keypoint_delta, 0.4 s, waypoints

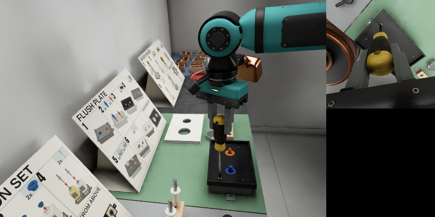R 110 324 512, -1 100 1, -72 -1 70, 31. Camera 552, -5 45 89, 99 10 0

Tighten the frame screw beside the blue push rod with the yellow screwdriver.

R498502500463499492542499507
